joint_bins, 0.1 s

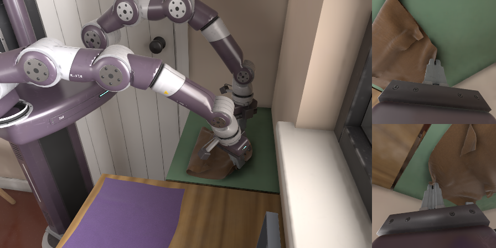R joints -27 77 6 40 19 41 -56, 600 144 796, 17 33 -93, -94 35 -4, 2. L joints 13 55 18 68 1 38 -48, 542 300 793, 1 -1 -100, 57 82 0, 2. Torso joints 681. Base. Camera 803 -486 1371, -44 71 -55, 86 50 -3

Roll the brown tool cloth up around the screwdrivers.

126 115 132 139 121 130 116 10 127 115 131 140 127 126 110 5 128 128 128 128
